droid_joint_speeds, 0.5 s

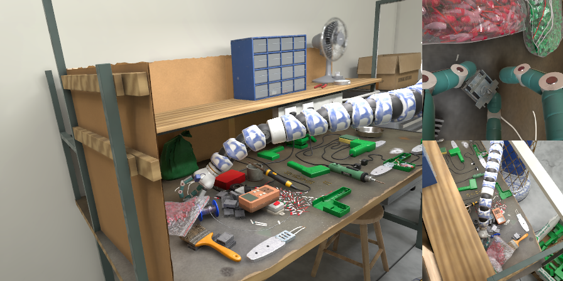R joints -27 29 9 -1 10 -11 51, 1118 71 29, 72 20 -67, 54 -77 34, 34, tips 0 -30 146, 15 9 143, -23 16 146. Torso joints 405. Camera 797 1070 555, 19 -94 -27, -98 -17 -9

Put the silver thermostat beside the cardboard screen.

[-0.50, 0.18, 0.37, -0.16, -0.08, 0.06, -0.33, 0.87, 0.000, 0.000, 0.000, 0.000, 0.000, 0.000, 0.000, 0.000, 0.000, -0.005]
